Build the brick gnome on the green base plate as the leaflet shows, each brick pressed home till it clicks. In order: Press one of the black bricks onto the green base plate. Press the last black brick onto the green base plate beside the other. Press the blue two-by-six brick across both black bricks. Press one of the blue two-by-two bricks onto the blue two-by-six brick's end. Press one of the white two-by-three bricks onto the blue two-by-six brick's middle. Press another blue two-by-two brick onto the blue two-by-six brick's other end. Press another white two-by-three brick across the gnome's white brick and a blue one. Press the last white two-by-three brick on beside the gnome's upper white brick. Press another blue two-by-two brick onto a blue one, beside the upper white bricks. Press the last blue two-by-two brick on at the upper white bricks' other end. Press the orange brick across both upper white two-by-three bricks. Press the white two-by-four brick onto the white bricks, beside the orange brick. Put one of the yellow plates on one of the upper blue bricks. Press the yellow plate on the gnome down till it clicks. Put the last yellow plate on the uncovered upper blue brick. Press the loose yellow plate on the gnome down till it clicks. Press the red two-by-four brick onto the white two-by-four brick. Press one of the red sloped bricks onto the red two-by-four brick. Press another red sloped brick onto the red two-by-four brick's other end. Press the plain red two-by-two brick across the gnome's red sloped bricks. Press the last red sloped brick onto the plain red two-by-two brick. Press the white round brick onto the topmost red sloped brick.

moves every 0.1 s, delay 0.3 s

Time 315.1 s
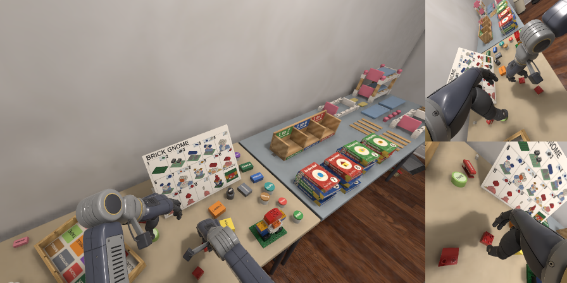C540 R495697339501600500458500591048t515515624i524578625m507578625r490540566l479539559e553636253 L466645328500600500433500426075t515498624i524408625m506408625r490459566l479460559e467632248

hold
R501508499
R502517499
R501519500501500501500
R500516500
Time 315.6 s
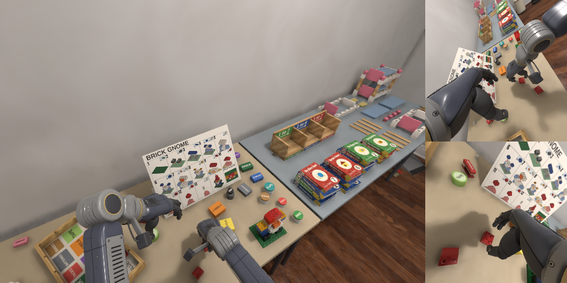C540 R495698339501600500458500591048t515515624i524578625m507578625r490540566l479539559e553636253 L466645328500600500433500426075t515498624i524408625m506408625r490459566l479460559e467632248

R500510499
R500503499500500500500
hold
hold
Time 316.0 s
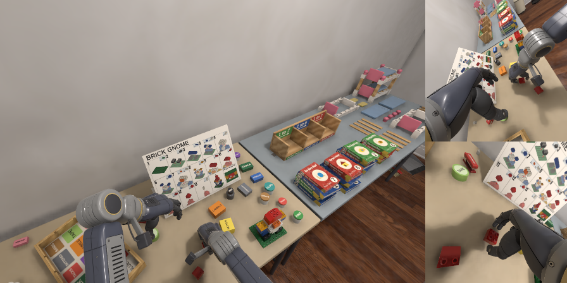C540 R496705339500600500458500591048t515515624i524578625m507578625r490540566l479539559e552636254 L466645328500600500433500426075t515498624i524408625m506408625r490459566l479460559e467632248

Rt500505500i500495500m500496500
hold
Rt500505500i500495500m500496500
Rt500504500i500495500m500496500
Rt500504500i500495500m500496500
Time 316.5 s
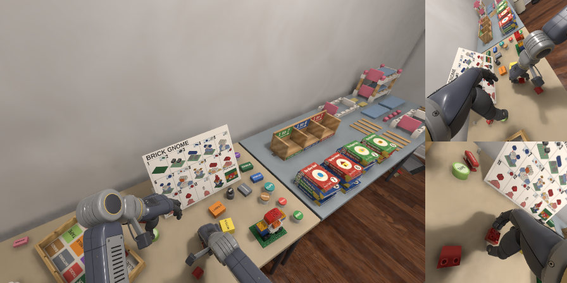C540 R496706339500600500458500591046t515516624i524576625m507577625r490540566l479539559e552636254 L466645328500600500433500426075t515498624i524408625m506408625r490459566l479460559e467632248

Rt500504500i500495500m500496500
Rt500504500i500495500m500496500
Rt500501500i500498500m500496500
Rt500499500i500501500m500496500
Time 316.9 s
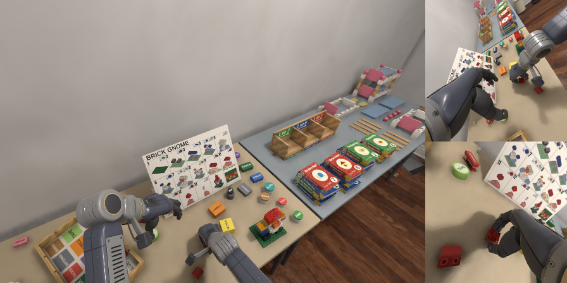C540 R496706339500600500458500591033t515522624i524569625m506571625r490540566l479539559e552636254 L466645328500600500433500426075t515498624i524408625m506408625r490459566l479460559e467632248

Rt500503500i499498500m500499500
Rt501511498i499494499m500498499r500500498l500500499
Rt502518496i499491498m500495498r500500497l500500497
Rt502519495i499491497m499493497l501500497
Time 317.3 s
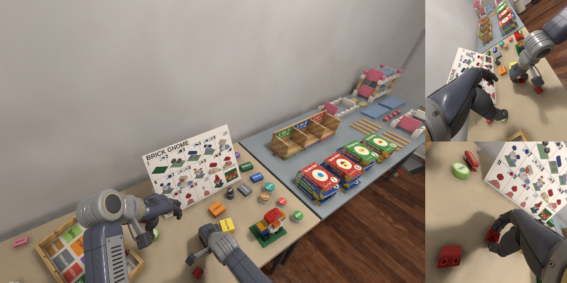C540 R496706339500600500458500591030t515522625i524567626m507568625r490540566l479539559e552636254 L466645328500600500433500426075t515498624i524408625m506408625r490459566l479460559e467632248

Ri499490497m499492497r500500497
Rr500500497l501501498
Rl500500498
Rr500500497l500500498
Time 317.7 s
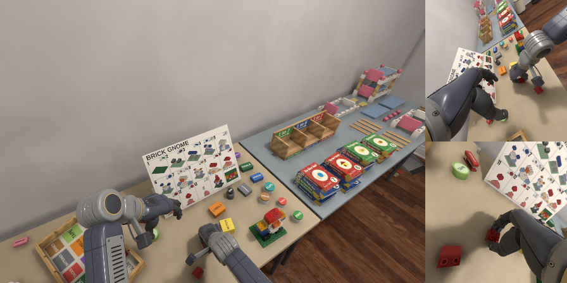C540 R496706339500600500458500591027t515525624i524566626m507567625r490540563l479539557e552636254 L466645328500600500433500426075t515498624i524408625m506408625r490459566l479460559e467632248

Rl500500498
R501494499r500501497l500501498
R502486500
R508479502
R519475504500499500500t501518495r499501499l500501499
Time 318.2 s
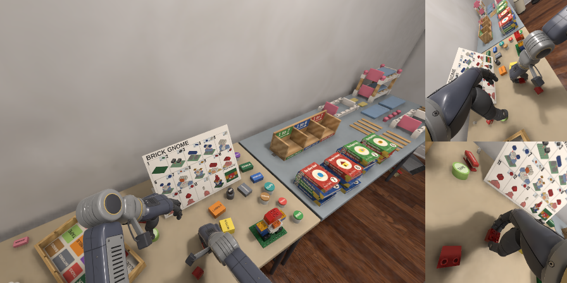C540 R496706339500600500458500591027t515525624i524566625m506567625r491540559l479540554e552636254 L466645328500600500433500426075t515498624i524408625m506408625r490459566l479460559e467632248

R529473506
R537472509500499500500
R542473510500498500500i498490497r500501499l500501499
R543473511500498500500
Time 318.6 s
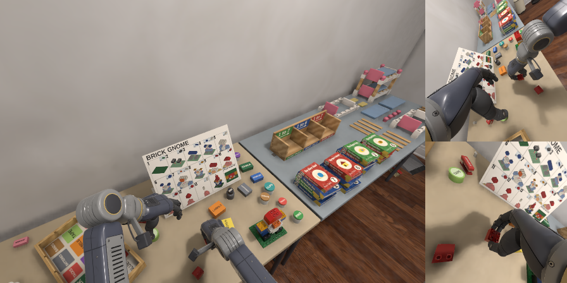C540 R500698340500600500458500591027t515525624i524566625m506567625r490541557l479541552e553636251 L466645328500600500433500426075t515498624i524408625m506408625r490459566l479460559e467632248

R543475510500498499500
R544475511500498499500
R544475511500498500500
R544475511500498500500
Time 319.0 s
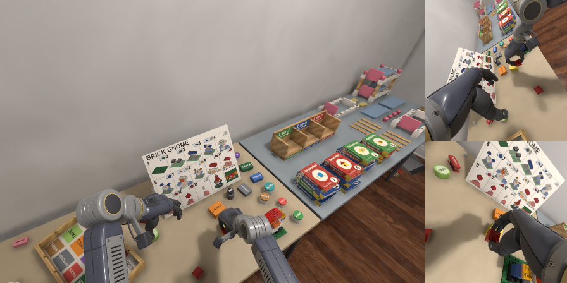C540 R517686345499600500456499590027t514525624i523566625m506567625r490542556l478542551e553636248 L466645328500600500433500426075t515498624i524408625m506408625r490459566l479460559e467632249

R544476511500498500500
R544477511500498499500
R541480510
R535484508499499500500
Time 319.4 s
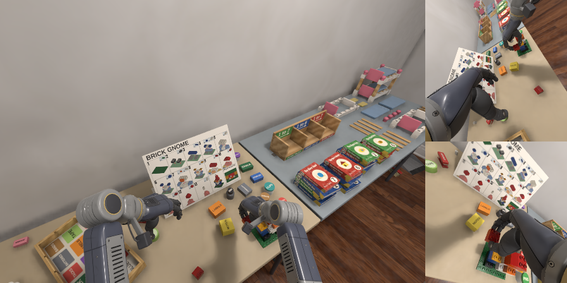C540 R536676350499600500453499588027t514525624i523566625m506567625r490542556l478542551e552636252 L466645328500600500433500426075t515498624i524408625m506408625r490459566l479460559e467632248

R527491506
R519499504
R510504501
R503505500
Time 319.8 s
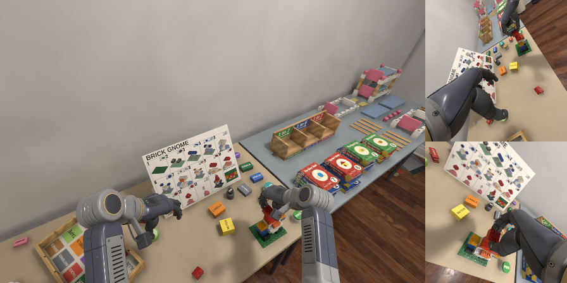C540 R554667355500600500451500587027t514525624i523566625m506567625r490542556l478542551e553635261 L466645328500600500433500426075t515498624i524408625m506408625r490459566l479460559e466632248

R500504499
hold
hold
hold
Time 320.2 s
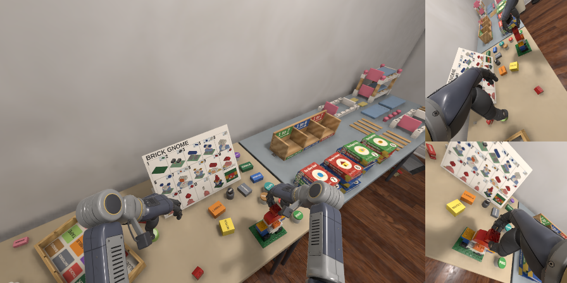C540 R559668356499600500451500587027t514525624i523566625m506567625r490542556l478542551e554635264 L466645328500600500433500426075t515498624i524408625m506408625r490459566l479460559e466632248

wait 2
R500500499501501500500
R500500499501502501500
R500500499501502501500
R500500499501502501500
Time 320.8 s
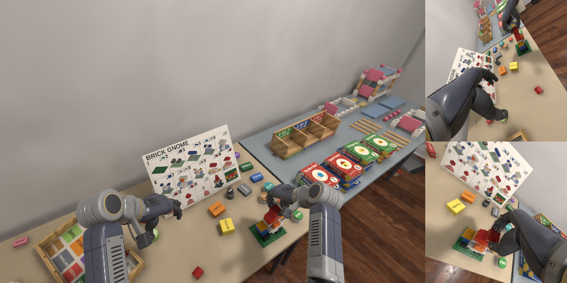C540 R559669356500600500451500587027t514525624i523566625m506567625r490542556l478542551e554635264 L466645328500600500433500426075t515498624i524408625m506408625r490459566l479460559e466632248

R499502499
R499503499500501500500
R500503499
R500503499
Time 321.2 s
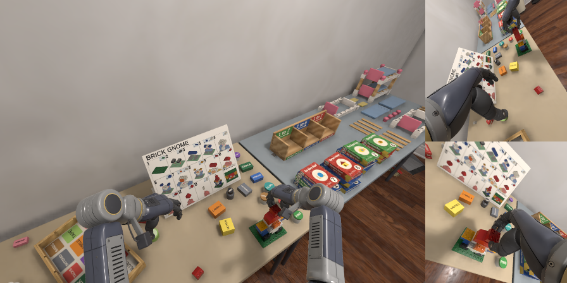C540 R559669356498600501454498589027t514525624i523566625m506567625r490542556l478542551e553635262 L466645328500600500433500426075t515498624i524408625m506408625r490459566l479460559e466632248

hold
R500502498
hold
hold
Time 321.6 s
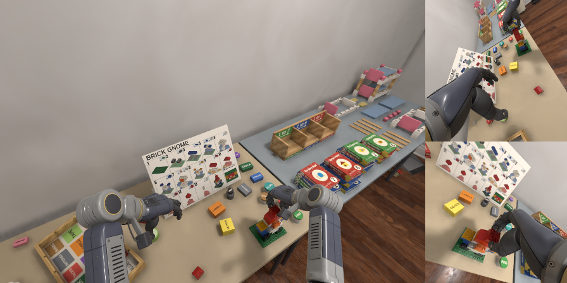C540 R559670356498600501454498589026t514525624i523566625m506567625r490542556l478542551e553635262 L466645328500600500433500426075t515498624i524408625m506408625r490459566l479460559e467632249

R500500499
R500498499
hold
R499498498500501500500
R499499498
R499500498
R499502499
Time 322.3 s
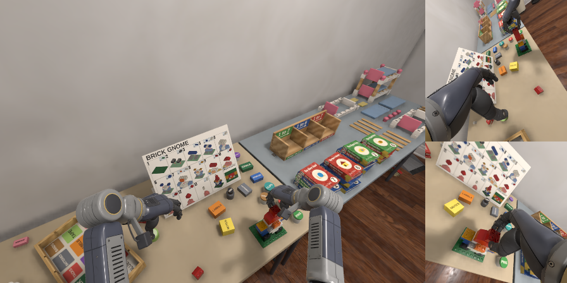C540 R559670356498600501454498589027t514525624i523566625m506567625r490542556l478542551e553635262 L466645328500600500433500426075t515498624i524408625m506408625r490459566l479460559e466632248

R500503499
hold
hold
hold
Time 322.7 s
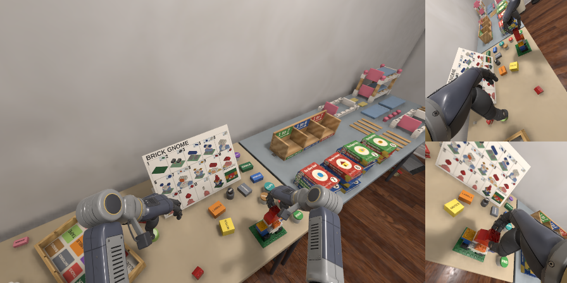C540 R559670356498600501455498589027t514525624i523566625m506567625r490542556l478542551e553635262 L466645328500600500433500426075t515498624i524408625m506408625r490459566l479460559e466632248

R500504498t503528491i499485496m500488496l500499501
R500506498t505539484i498479493m500482493r500501500
R500508498499500500500t505539483
R500510497498500500500l501500499
R499512496t505539483
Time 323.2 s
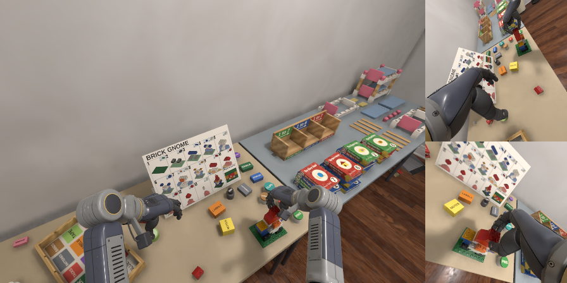C540 R559671356498600501455498589026t514526624i524566625m506567625r490542556l478542551e553635262 L466645328500600500433500426075t515498624i524408625m506408625r490459566l479460559e467632249

R499515495498499500500i496479492m498482492
R499515494497499500500
hold
hold
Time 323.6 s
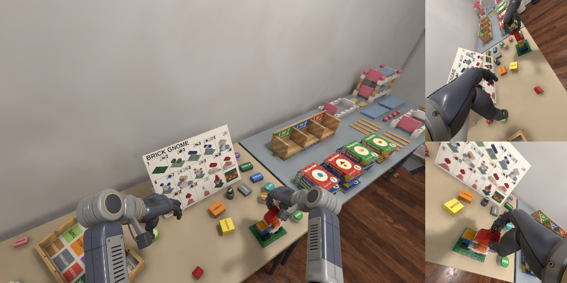C540 R560672357498600501455498590025t514526624i525566625m508567625r490543556l478541551e553635262 L466645328500600500433500426075t515498624i524408625m506408625r490459566l479460559e467632249

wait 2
R500507497499500500500t503521494i499489497m499491497
R500501499500500500500t500499500i500499500m500499500
R500500499t500499500i500501500m500501500
Rt500498500i500503500m500503500
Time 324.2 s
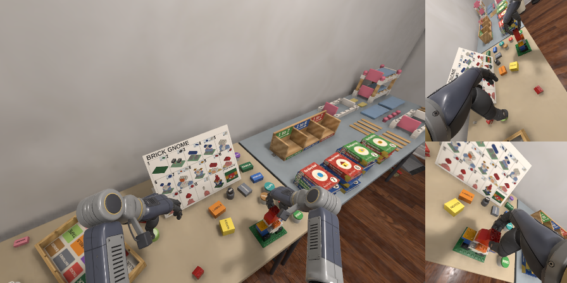C540 R560672357498600501455498589025t514526624i523565625m507567624r490543556l478541551e554635263 L466645328500600500433500426075t515498624i524408625m506408625r490459566l479460559e467632249

Rt500498500i500504500m500504500
R500498498t500493499i500508500m500508500r500499502l500499501
R500489499t501492500i500509500m500509501r500500504l500498505
R499481499i500507500m500506501r500499504
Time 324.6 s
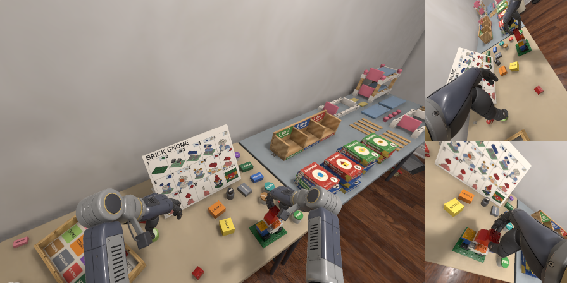C540 R559672356498600501455499589030t514523624i524567625m507568624r490543556l478541551e553635261 L466645328500600500433500426075t515498624i524408625m506408625r490459566l479460559e467632248

R494481496500498500500t501498501r500497504
R486488492500494500500r500498504l500500502
R478496487500489500500r500499505
R473503484500485500500l501500502
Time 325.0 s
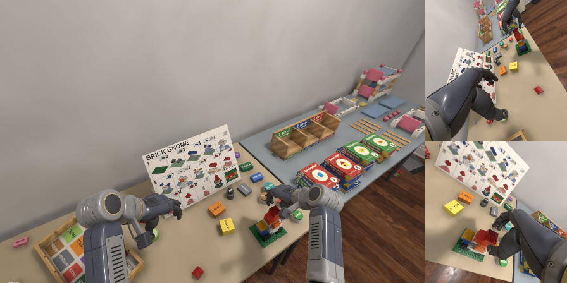C540 R559668356498600501455498589047t514515624i524577625m507578625r490542560l478540555e553635262 L466645328500600500433500426075t515498624i524408625m506408625r490459566l479460559e466632248

R472508483500482500500
R473509484500481500500l500500502
R474509485500481500500l500500502
R476509486500481500500
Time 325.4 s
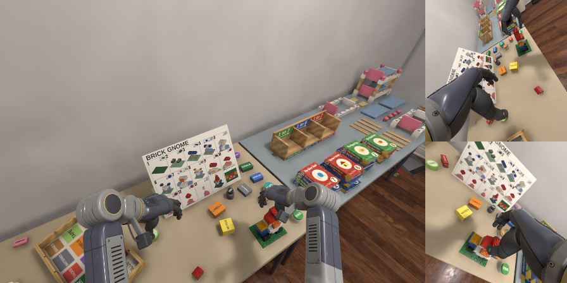C540 R551665351498600501442499582048t515515625i524578625m507578625r490540565l478539557e553635260 L466645328500600500433500426075t515498624i524408625m506408625r490459566l479460559e466632248

R477510486500481500500
R478509487500481500500
R479509487500481500500
R479509488500481500500
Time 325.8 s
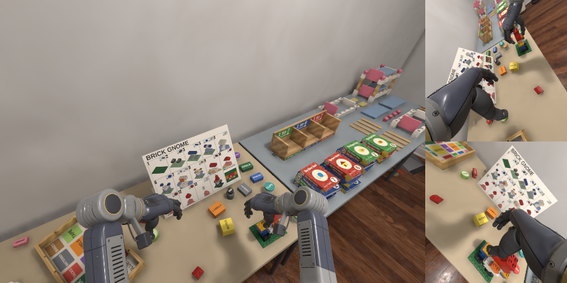C540 R540670345499600500421499562048t515515625i524578625m507578625r490540566l479539559e553636258 L466645328500600500433500426075t515498624i524408625m506408625r490459566l479460559e467632248

R480509488500481500500
R480508488500481500500
R480508488500481500500
R480508488500481500500
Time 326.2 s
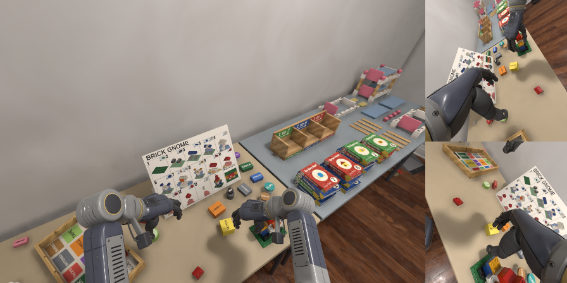C540 R531674339499600500407499536048t515515625i524578625m507578625r490540566l479539559e553636258 L466645328500600500433500426075t515498624i524408625m506408625r490459566l479460559e467632248

R480508488500481500500
R480508488501481500500
R480509487500481500500
R479509487500481500500
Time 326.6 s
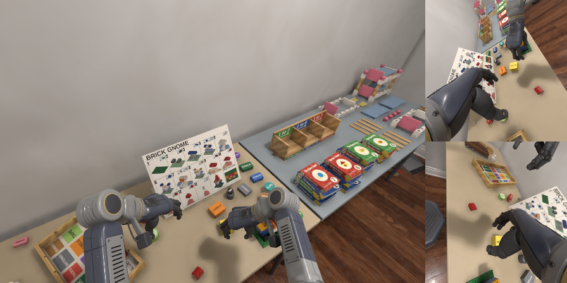C540 R522678334499600499400499508048t515515625i524578625m507578625r490540566l479539559e553635261 L466645328500600500433500426075t515498624i524408625m506408625r490459566l479460559e467632248

R479509488500481500500
R479509487500481500500
R478509487501481501500
R478510486500481501500
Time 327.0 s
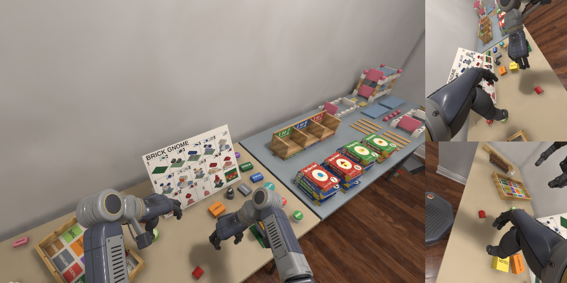C540 R513682329500600500402500479048t515515625i524578625m507578625r490540566l479539559e552635265 L466645328500600500433500426075t515498624i524408625m506408625r490459566l479460559e467632248

R477511486500482500500
R476512485500482500500
R474514485501482500500
R475515485501483500500
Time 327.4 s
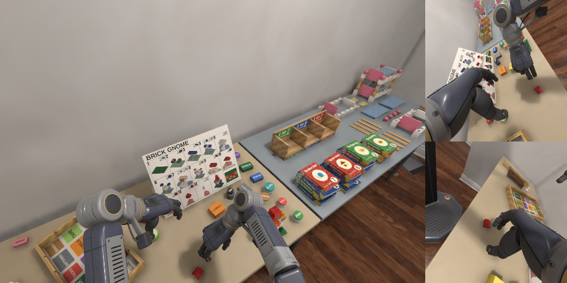C540 R504686324499600500413499451048t515515625i524578625m507578625r490540566l479539559e551634269 L466645328500600500433500426075t515498624i524408625m506408625r490459566l479460559e467632248

R479516487500486500500
R485516491500490501500
R492513495
R497508498
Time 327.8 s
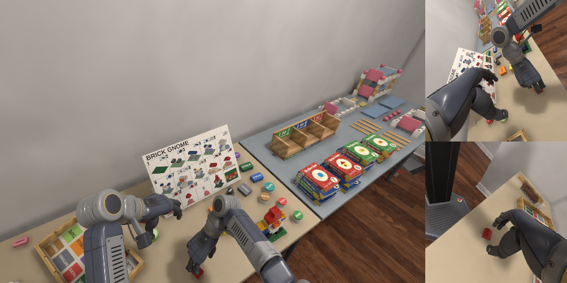C540 R493693317500600500429500430048t515515625i524578625m507578625r490540566l479539559e547632275 L466645328500600500433500426075t515498624i524408625m506408625r490459566l479460559e467632248

R500504498500500500500
R501501499
hold
hold
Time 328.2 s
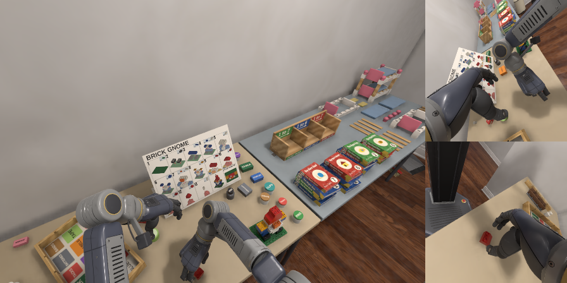C540 R488698315499600500436500424048t515515625i524578625m507578625r490540566l479539559e545631278 L466645328500600500433500426075t515498624i524408625m506408625r490459566l479460559e467632248

hold
R501508499500501500500
R502517499
R501519499500501499500
R500516500
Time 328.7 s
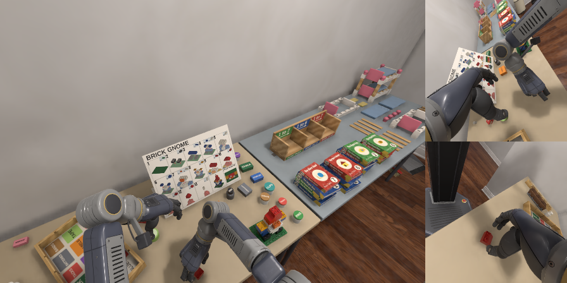C540 R489699315500600500436500423048t515515625i524578625m507578625r490540566l479539559e545631278 L466645328500600500433500426075t515498624i524408625m506408625r490459566l479460559e467632248

R500509499
hold
hold
R501500499
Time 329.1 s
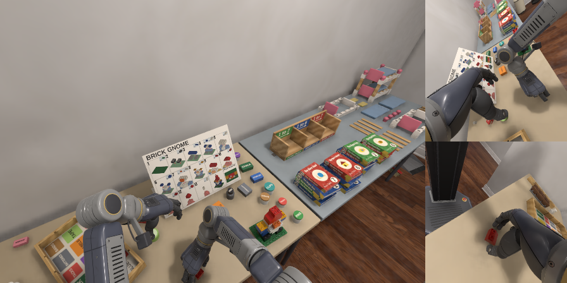C540 R489706315501600500435500424048t515515625i524578625m507578625r490540566l479539559e543630280 L466645328500600500433500426075t515498624i524408625m506408625r490459566l479460559e467632248

hold
Rt500505500i500496500m500496500
Rt500506500i500495500m500495500
R500499499i500495500m500495500
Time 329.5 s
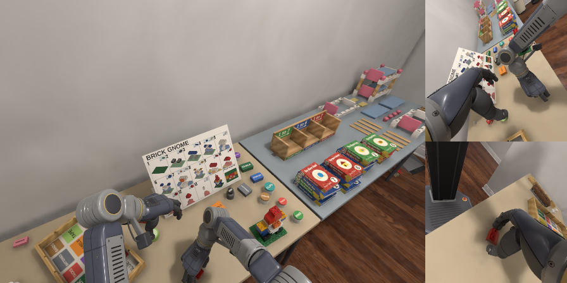C540 R489707315500600500435500424048t515515625i524578625m507578625r490540566l479539559e543630280 L466645328500600500433500426075t515498624i524408625m506408625r490459566l479460559e467632248

Rt500505500i500495500m500495500
Rt500505500i500495500m500495500
Rt500505500i500495500m500495500
Rt500506500i500495500m500495500
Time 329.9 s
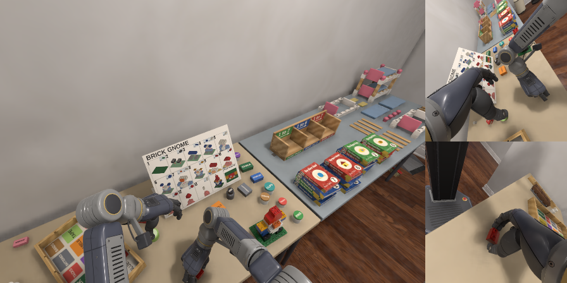C540 R489707315500600500435500424038t515520625i524573625m507573625r490540566l479539559e543630280 L466645328500600500433500426075t515498624i524408625m506408625r490459566l479460559e467632248

Rt500502499i500499500m500499500
Rt501508498i499497499m499497499l500500499
Rt501515496i499494498m499494497r500500497l500500497
Rt501519495i499492498m499492497l501500497
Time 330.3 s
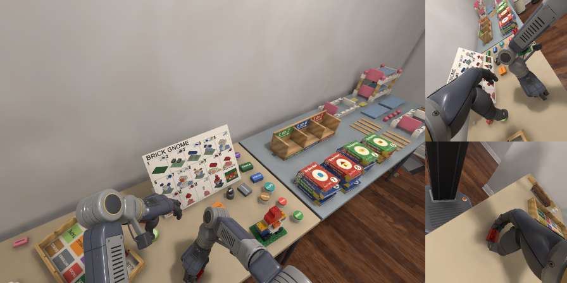C540 R489707315500600500435500424029t515524625i524568626m507568626r490540566l479539559e543630280 L466645328500600500433500426075t515498624i524408625m506408625r490459566l479460559e467632248

Rt501518495i499492498r500500497
Ri499491498m500492497r500500497l501501498
Rl500500498
Rr500500497l500500498
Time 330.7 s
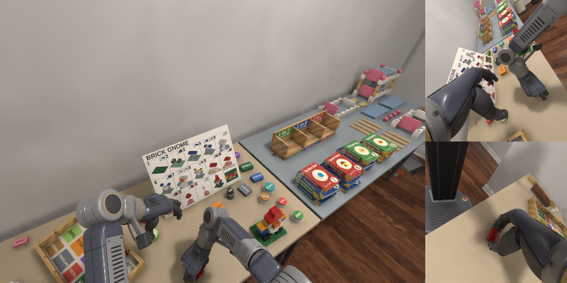C540 R489707315500600500435500424027t515526624i523568625m506568625r490540563l479539557e543630280 L466645328500600500433500426075t515498624i524408625m506408625r490459566l479460559e467632248

Rr500500497l500500498
R501498499
R502489500500501500500r500501498l500501498
R505480502500503500500
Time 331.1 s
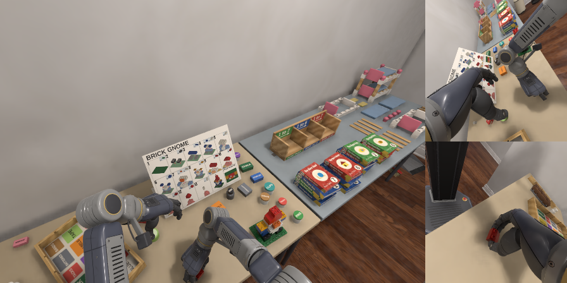C540 R489707315500600500435500424027t515526624i523568625m506568625r490540560l479540554e543630280 L466645328500600500433500426075t515498624i524408625m506408625r490459566l479460559e467632248

R513476506500508500500
R521476511500514500500r499501499l500501499
R526478513500518500500
R526481514500519500500
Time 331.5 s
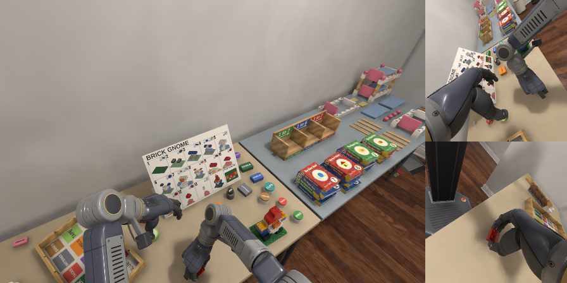C540 R491702316500600500432500427027t515526624i523568625m506568625r491541558l479541552e545630278 L466645328500600500433500426075t515498624i524408625m506408625r490459566l479460559e467632248

R525483513500519500500r500501499
R524485513500519500500
R523486512500519500500
R522487512500518499500
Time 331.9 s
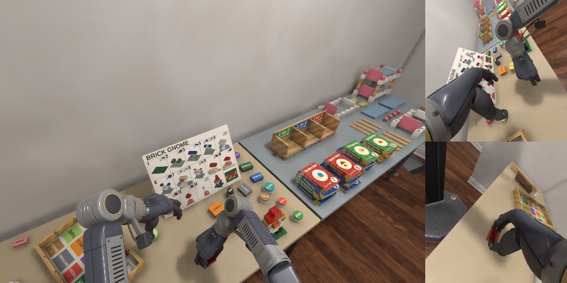C540 R501692322500600500415500447027t515526624i523568625m506568625r490542557l478542551e550633271 L466645328500600500433500426075t515498624i524408625m506408625r490459566l479460559e466632248

R521487511500518499500
R521487511500519500500
R521488511500519500500
R520488511500519500500
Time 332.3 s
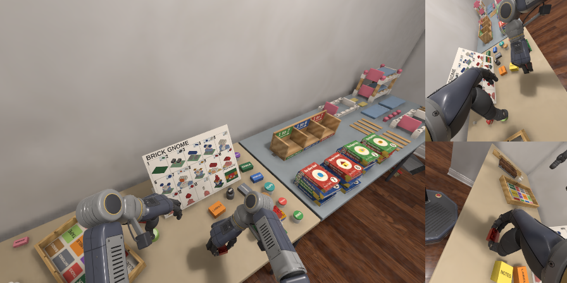C540 R511686328500600500404500474027t515526624i523568625m506568625r490542556l478542551e552634266 L466645328500600500433500426075t515498624i524408625m506408625r490459566l479460559e467632248

R520488511500519500500
R520488510500519499500
R520488510500519499500
R520488511501519500500
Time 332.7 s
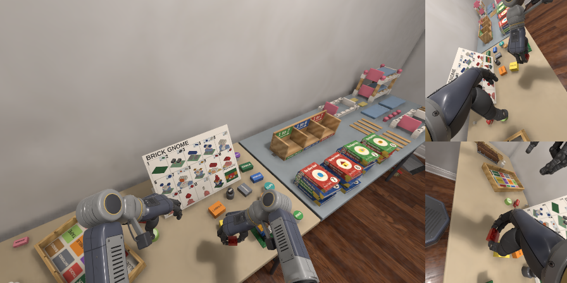C540 R520681334499600500400499503027t515526624i523568625m506568625r490542556l478542551e553635262 L466645328500600500433500426075t515498624i524408625m506408625r490459566l479460559e467632248

R521488511501519500500
R521487511500519500500
R521487511500519500500
R522487511500519500500
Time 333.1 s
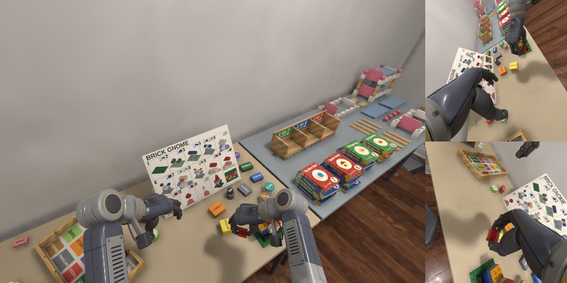C540 R529676339500600500405500531027t515526624i523568625m506568625r490542556l478542551e553636259 L466645328500600500433500426075t515498624i524408625m506408625r490459566l479460559e467632248

R522487512500519500500
R523486513500519499500
R524486513500518499500
R526486514500518500500
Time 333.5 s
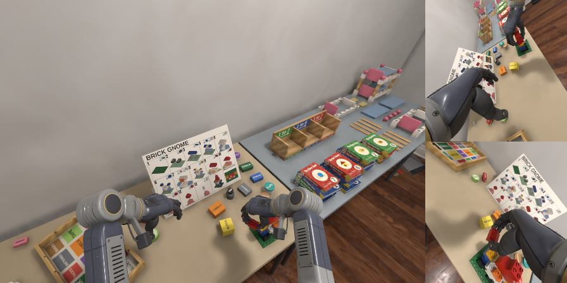C540 R539671344499600500418500557027t515526624i523568625m506568625r490542556l478542551e553636258 L466645328500600500433500426075t515498624i524408625m506408625r490459566l479460559e467632248

R527487514500518500500
R526489514501516500500
R522494512501512499500
R517500509500507499500
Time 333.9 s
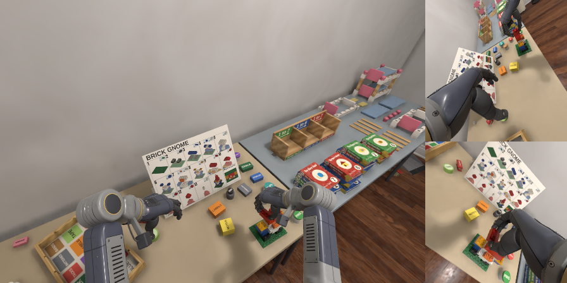C540 R550665351499600499437500578027t515526624i523568625m506568625r490542556l478542551e553635260 L466645328500600500433500426075t515498624i524408625m506408625r490459566l479460559e467632248

R509504504500503500500
R502505500500501500500
R499504498
R499501499
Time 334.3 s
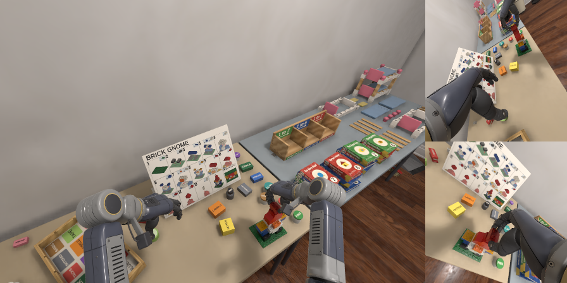C540 R559663356500600500450500587027t515526624i523568625m506568625r490542556l478542551e554635264 L466645328500600500433500426075t515498624i524408625m506408625r490459566l479460559e466632248

hold
hold
hold
R500500498500501502500
R501501498500501503500
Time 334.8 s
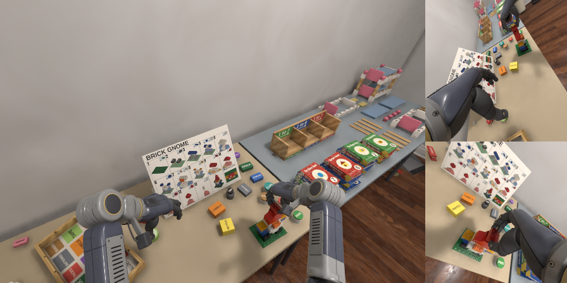C540 R559665356500600500451500587027t515526624i523568625m506568625r490542556l478542551e554635264 L466645328500600500433500426075t515498624i524408625m506408625r490459566l479460559e466632248

R501502498
R500502499500500501500
R499503498
R500503498
hold
